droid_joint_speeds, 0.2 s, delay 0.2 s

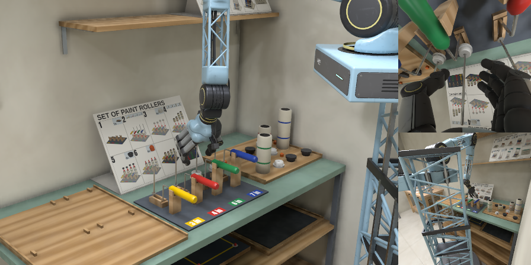R joints 42 66 11 122 37 -42 -97, 505 -361 134, 19 -46 -87, 93 37 0, 67, tips 0 -47 175, 30 44 178, 0 44 178, -30 44 178. Torso joints 887. Base. Camera 507 1262 750, 0 -95 -32, -100 0 1

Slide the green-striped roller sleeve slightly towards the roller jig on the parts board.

[-0.18, -0.41, -0.37, -0.10, 0.74, 1.16, -0.70, 0.55, 0.000, 0.000, 0.000, 0.000, 0.000, 0.000, 0.000, 0.000, 0.000, 0.000, 0.000, 0.000, -0.008, 0.000, 0.000, 0.00]
